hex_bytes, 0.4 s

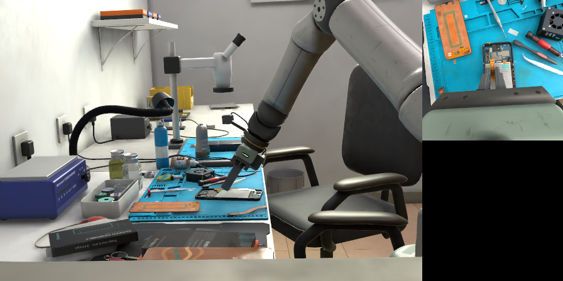R 27 357 1258, -53 84 12, 22 0 98, 10. Camera 1195, -1 19 98, 100 4 0

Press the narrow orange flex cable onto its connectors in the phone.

7D6801841800800800EEB
